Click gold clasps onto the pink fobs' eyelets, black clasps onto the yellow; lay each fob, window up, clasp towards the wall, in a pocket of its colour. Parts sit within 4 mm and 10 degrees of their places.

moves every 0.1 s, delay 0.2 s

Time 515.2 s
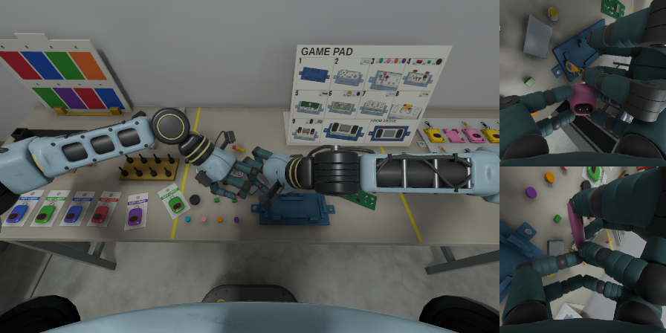C557 R503612318441569542446427542000t519494609i519508610m481506608r481495609e609562281 L499613305564571470564429470022t518520608i519481607m481482606r481518606e396570284 E500556

Lt500490493i500515490m500513491r500487491
L502499503
hold
hold
hold
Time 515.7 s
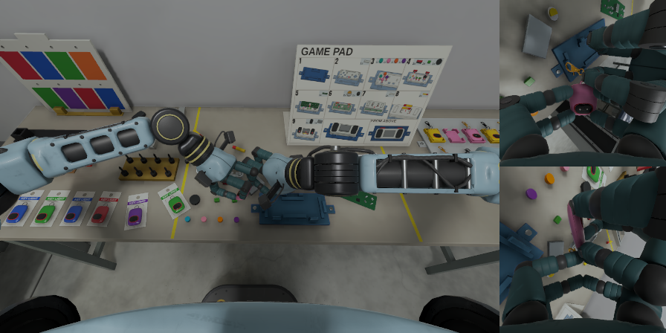C557 R502612318441569542446427542000t519494609i519508610m481506608r481495609e609562281 L499612305564570470564429469022t518520608i519481607m481482607r481517606e396569284 E500556

R497499494501500499500
hold
hold
R496499494
R496499493
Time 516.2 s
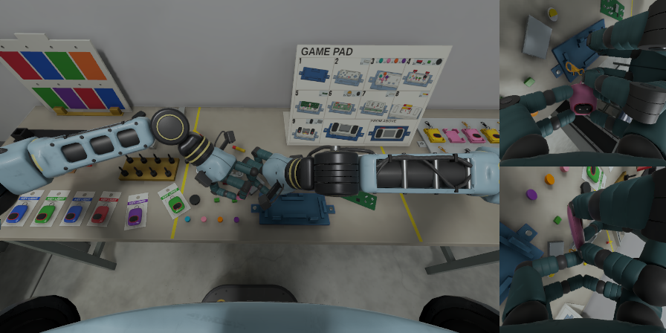C557 R502612318441569542446427542000t519494609i519508610m481506608r481495609e609562281 L499612305565570471563429469022t518520607i519481607m481482607r481517606e396570284 E500556

R495499492
hold
R495499492
hold
hold
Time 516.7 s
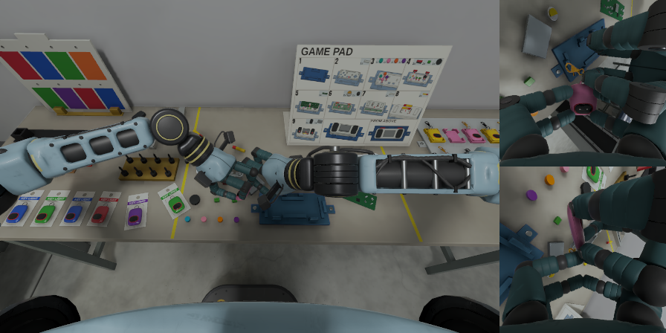C557 R502612318441569543446427542000t519495608i519508610m481506608r481495609e609563281 L499612304565570471563429469022t518520607i519481607m481482607r481517606e396569284 E500556

Lt500489492i500516488m500515488r500486489
Li500517487m500516488r500485489
hold
hold
R495499492
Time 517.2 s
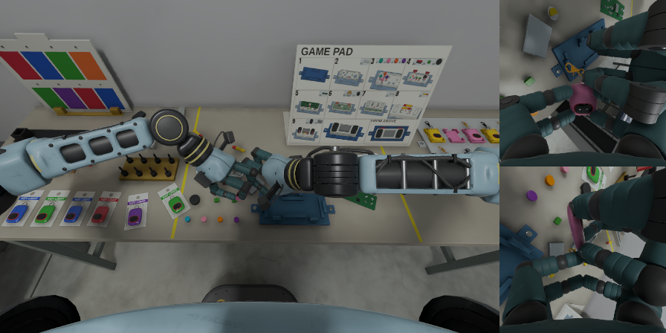C557 R502612318441569542446427542000t519495608i519508610m481506608r481495609e609563281 L499612304565570471563429469022t518520607i519481607m481482607r481517606e396569284 E500556

R495498491
hold
R495498490
hold
R495499492
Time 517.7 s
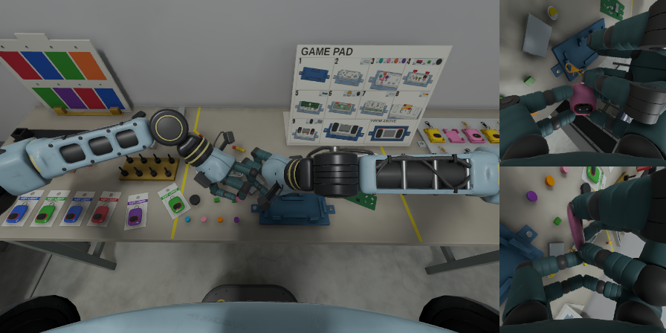C557 R502612317441569543446427542000t519494609i519508610m481506608r481495609e609563281 L499612304565570471563429469022t518520607i519481607m481483607r481517606e396569284 E500556

Ri500492494
hold
hold
R496499492
R495499491
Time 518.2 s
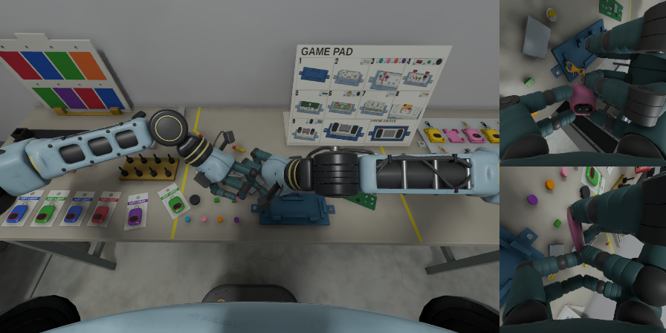C557 R502612317440569541446427543000t519495608i519507609m481506608r481495609e609563281 L499612304565570471562429468022t518519607i519481607m481483607r481517606e396570284 E500556

R495499490
R494499490m500493495r500507494
Rm500494495
Rt500503497i500493494r500506494
R495499491
Rm500495494r500505494
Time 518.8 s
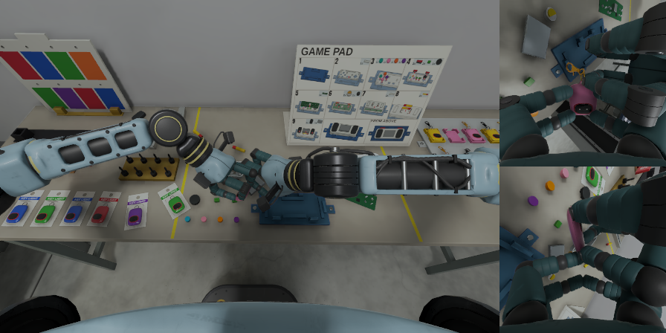C557 R501612316440569541446427543000t519495608i519507609m481506608r481495609e609563281 L499612304565570471562429468022t518519607i519481607m481483607r481517606e395570283 E500556

Rm500496495r500505495
hold
Ri500494495m500496496r500504496
R495499490t500503497m500496496
Rm500497497
R494499489m500497497r500503497
Rt500502498r500503497
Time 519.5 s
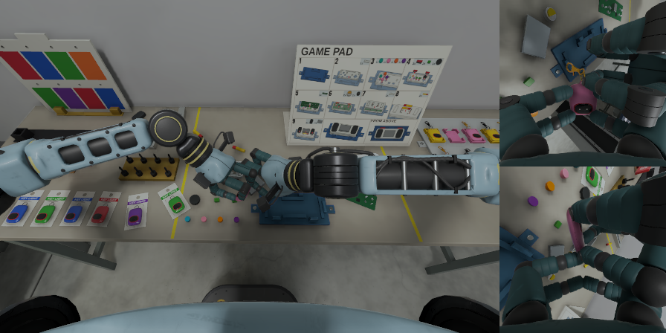C557 R501612316440568541446427543000t519494608i519507608m481506606r481494607e609563281 L499612304565570471562429467022t518519607i519481607m481483606r481517606e395570283 E500556

Rm500497497r500502497
Rm500498497
Ri500495495
hold
Rm500498498r500502498
Rt500502498
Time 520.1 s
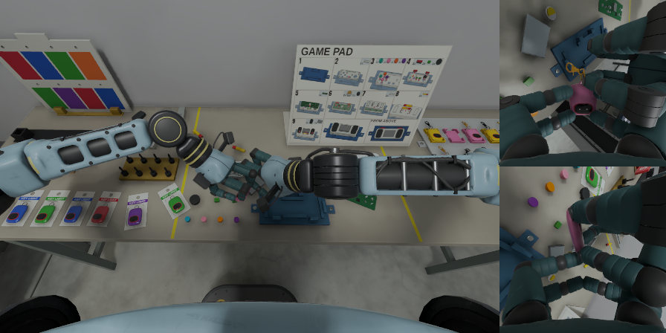C557 R501612316440568541447427543000t518494607i519507608m481506605r481494606e609563281 L499612304565570471562429467022t518519607i519481607m481483606r481517606e395570283 E500556

R496499492
R498500494
R501501498m500499499r500501498
R503501502
R503501502
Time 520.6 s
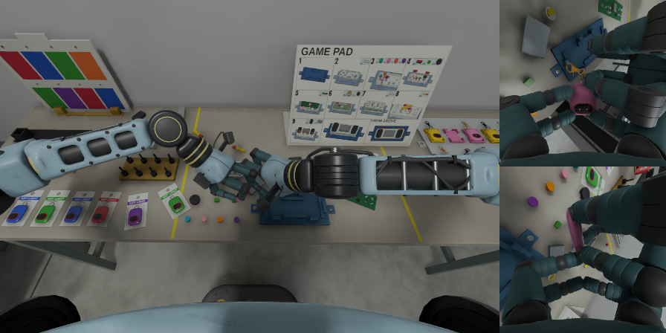C557 R502612317440568541446427543000t518494607i519507608m481506605r481494605e609563281 L499612304565570471562429468022t518520607i519481607m481483606r481517606e396570283 E500556

hold
Ri500498499r500502500
R500500498t500502499i500497498m500496499r500504499
Ri500496498r500505499
Rm500495499r500505498
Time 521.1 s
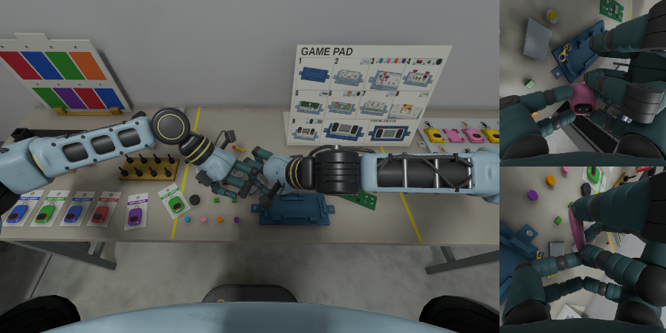C557 R503612318440569541446427542000t519495607i519505606m481507605r481494605e609562281 L499613305565570471563429468022t518519607i519481607m481483606r481517606e397570284 E500556

Rt500503498i500495497m500494498r500506498
Rt500504498r500506497
Ri500494497m500494497
Rr500507496
Rm500493496
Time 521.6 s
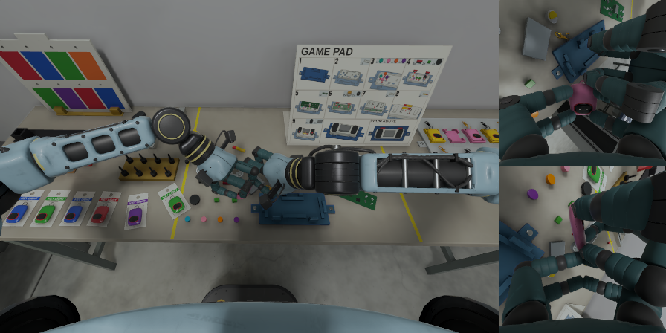C557 R503612318441569542446428542000t519495607i519506607m481506607r481494607e609562281 L499613305564571471563429469022t518519607i519481607m481483606r481517606e397570284 E500556

Ri500495496m500494496r500506496
Rt500499500i500499500m500499500r500501500
Ri500501500m500500499
R499500498m500500499r500500499 L500499500
R500500500 L500499499
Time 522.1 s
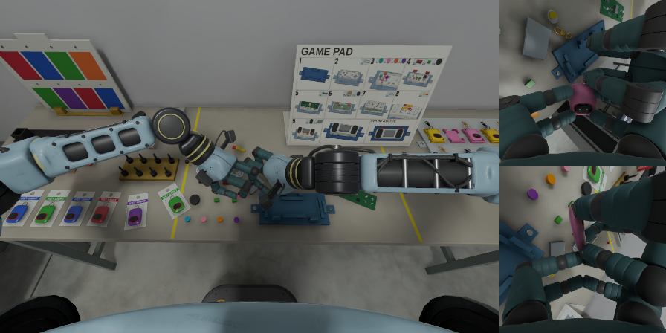C557 R503612318441569542446428542000t519493608i519507608m481507608r481494609e609562281 L499613305565571471563429469022t518519607i519481607m481483606r481517606e397570284 E500556

R502500503 L499499497
R504499508t500503498i500496497m500496497r500504497e501494501 L498499495
R506499511t500505497i500493496m500493496r500507495 L497499494
R507499512m500494496 L497500494
R513499509t500501500i500499500m500499500r500501499 L491500496
R521499505t500499500i500501500m500501500r500499500 L481500497
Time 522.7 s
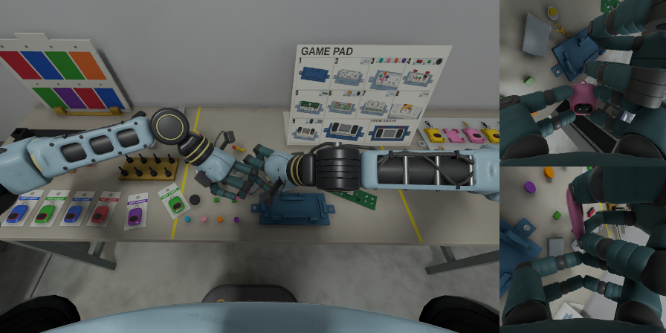C557 R504612321441569542445427541000t519494608i519506607m481506607r481494608e610560281 L498612304564571470564429470022t518519607i519481607m481483606r481517606e396569284 E500556

R526499501499499498500t500499500i500501500 L475499498
R527499499498497495500 L474499498
R522499498494493490500t500499500i500501500m500501500r500499500 L480500499
R515499497490489484500t500495501i500505501m500506501r500494501 L488500499
R509499496486485479500t500491501i500509501m500510501r500489501
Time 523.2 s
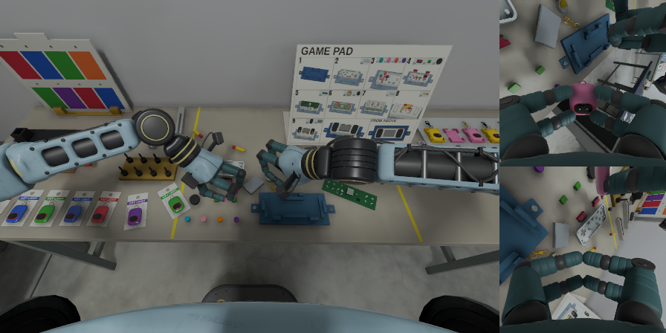C556 R512612323442570541443429541000t519493608i519507608m481507608r481493608e615558275 L491612303564571470564429470022t518519607i519481607m481483606r481517606e391568279 E500556

R506498495484482477500t500491501i500509501m500510501
R505498494482479477500t500494500
R504497494481478479500m500503500
R504498493480478480500r500499500
R504498494479478481500e462490530
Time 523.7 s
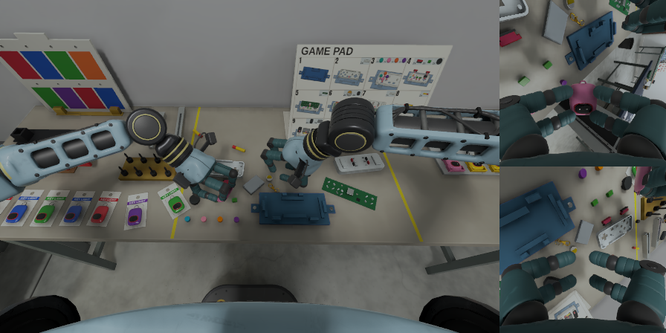C557 R518612321459590515418456537016t519484609i519516609m481517609r481483609e610550282 L488612303564571470564429470022t518519607i519481607m481483606r481517606e389568277 E500556

R504500494478478483500m500499500r500501500
R504502494477478485500
R504509494478481488500t500501500i500499500
R503517495482484490500r500501500
R503521496487489493500
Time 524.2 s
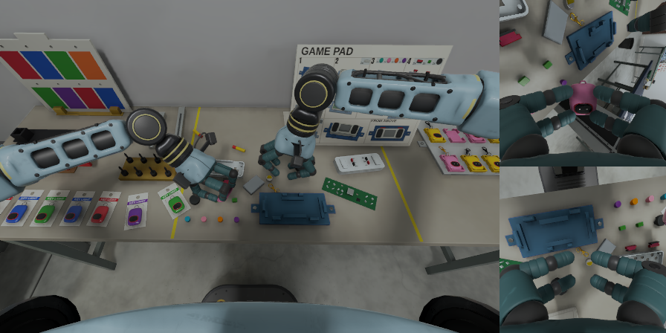C557 R521613318488595472401491513018t519483609i519517609m481517609r481483609e591547296 L488612303564571470564429470022t518519607i519481607m481483606r481517606e390568277 E500556

R502520497
R501514498
R501508499
hold
hold
